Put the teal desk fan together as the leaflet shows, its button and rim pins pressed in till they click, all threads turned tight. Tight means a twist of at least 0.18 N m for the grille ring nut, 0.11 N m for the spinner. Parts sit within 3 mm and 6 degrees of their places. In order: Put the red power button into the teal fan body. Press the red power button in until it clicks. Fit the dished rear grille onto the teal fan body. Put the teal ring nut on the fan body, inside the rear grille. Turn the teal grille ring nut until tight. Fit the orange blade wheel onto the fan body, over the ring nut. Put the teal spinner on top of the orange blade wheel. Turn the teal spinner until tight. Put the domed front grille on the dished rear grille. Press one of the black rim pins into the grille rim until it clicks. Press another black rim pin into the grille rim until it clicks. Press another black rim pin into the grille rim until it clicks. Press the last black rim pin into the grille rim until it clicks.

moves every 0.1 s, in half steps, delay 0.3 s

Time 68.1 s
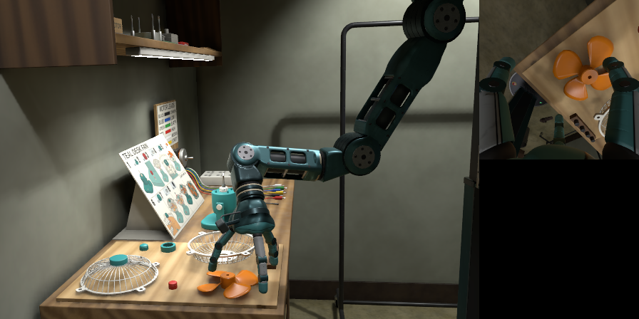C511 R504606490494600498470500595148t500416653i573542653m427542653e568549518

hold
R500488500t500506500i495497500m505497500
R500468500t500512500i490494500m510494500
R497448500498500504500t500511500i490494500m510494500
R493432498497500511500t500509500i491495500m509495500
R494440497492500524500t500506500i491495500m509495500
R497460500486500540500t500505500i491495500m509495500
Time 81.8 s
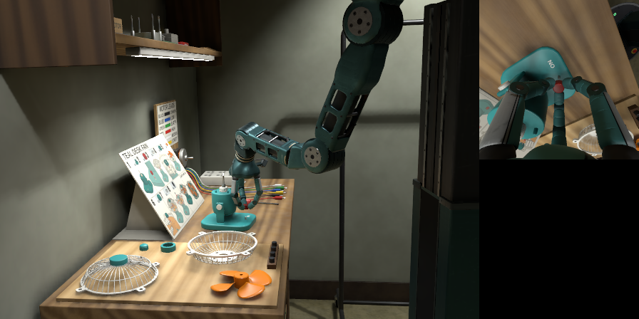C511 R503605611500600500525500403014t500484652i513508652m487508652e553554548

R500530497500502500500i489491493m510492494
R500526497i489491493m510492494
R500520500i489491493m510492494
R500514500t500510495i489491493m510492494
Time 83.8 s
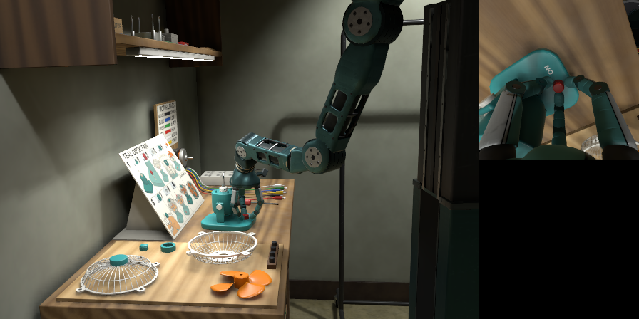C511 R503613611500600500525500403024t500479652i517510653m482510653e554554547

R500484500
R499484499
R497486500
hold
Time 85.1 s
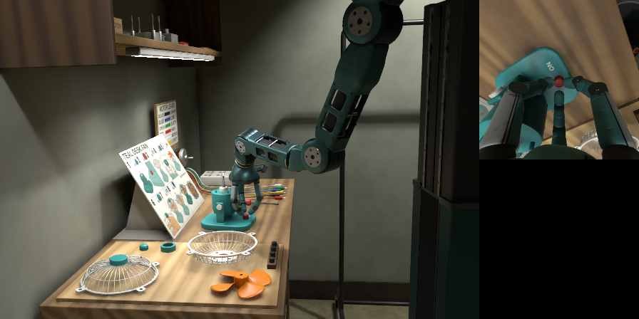C511 R503609611500600500525500403017t500482653i514508652m486508653e554554547

Rt500505500i496498500m504497500
Rt500505500i495497500m505497500
Rt500505500m505497500
Rt500501499i498499499m502499499
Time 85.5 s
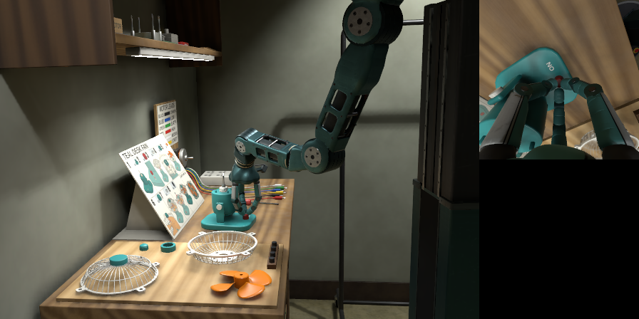C511 R503609611500600500525500403007t500488653i510506653m490506653e554554547

Rt500505498i494496497m506496497
hold
R500502500m506496497
R500506500t500505498
R501512499
R501518499
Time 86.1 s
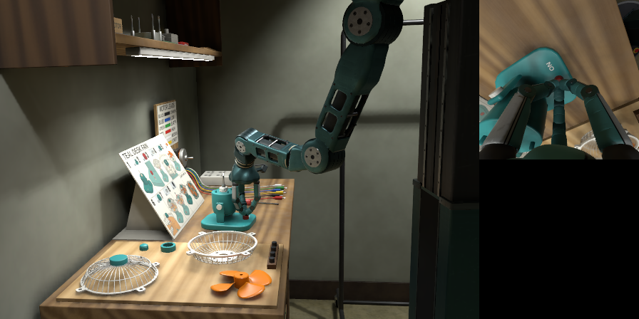C511 R503609611500600500525500403000t500492653i507504653m493504653e554554547

R501524499
R501528499
R501532499t500507496i491495495m509495495
R501534499
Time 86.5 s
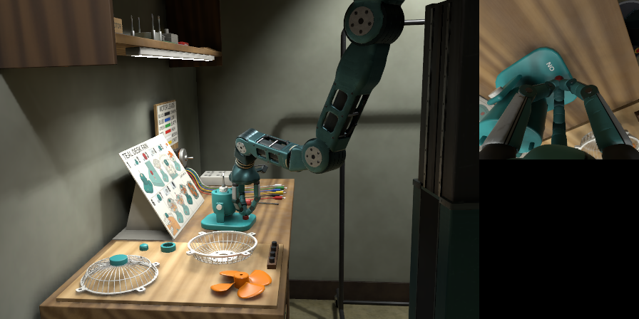C511 R502609611500600501525501403000t500492653i507504653m493504653e554554547

hold
R507534496t500507497
hold
hold
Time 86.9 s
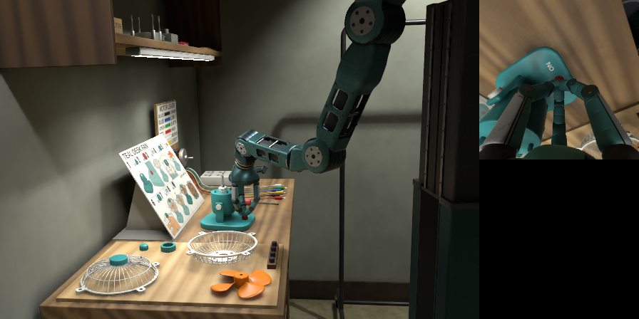C511 R502610611499600501525502403000t500492653i506504652m493504652e553554548

hold
hold
hold
hold
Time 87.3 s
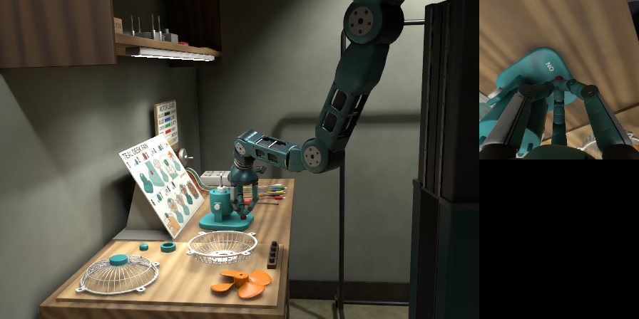C511 R501610612498600502525502403000t500492653i506503652m494504652e553554548

R517534492495500494500
hold
hold
hold
hold
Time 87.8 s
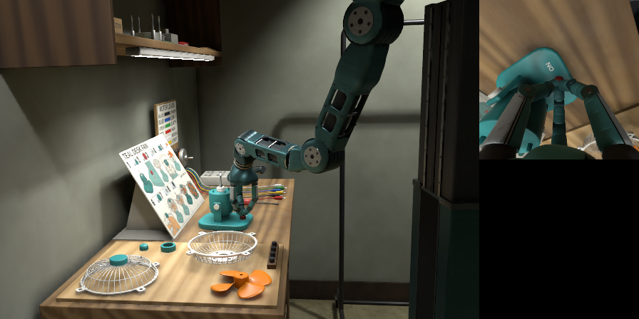C511 R500610612497600502525503403000t500492653i506503652m494504652e553554548

hold
hold
hold
hold
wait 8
